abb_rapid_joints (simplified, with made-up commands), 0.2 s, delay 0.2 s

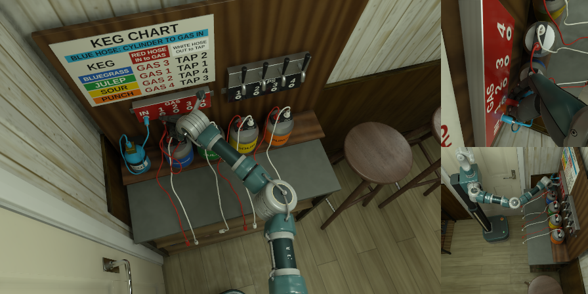R joints 78 24 -66 55 -111 61 -26, 809 -82 1119, 69 66 -31, -1 -42 -91, 9, tips 15 31 124, 23 57 125, 7 53 124, -10 43 56, -22 42 51. Torso joints 793. Base. Camera 227 -66 2057, 39 -16 -91, -37 -93 0
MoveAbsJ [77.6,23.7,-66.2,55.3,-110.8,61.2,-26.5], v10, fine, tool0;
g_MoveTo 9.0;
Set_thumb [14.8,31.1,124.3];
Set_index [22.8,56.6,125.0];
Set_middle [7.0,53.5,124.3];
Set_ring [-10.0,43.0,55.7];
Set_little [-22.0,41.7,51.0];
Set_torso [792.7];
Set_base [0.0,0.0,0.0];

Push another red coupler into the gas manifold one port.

MoveAbsJ [78.1,22.1,-66.0,51.8,-110.2,60.7,-28.5], v80, fine, tool0;
g_MoveTo 0.0;
Set_thumb [17.7,49.7,118.3];
Set_index [21.8,50.3,122.8];
Set_middle [5.6,43.5,119.0];
Set_ring [-10.1,43.3,55.4];
Set_little [-21.7,41.7,51.2];
Set_base [0.0,0.1,0.0];
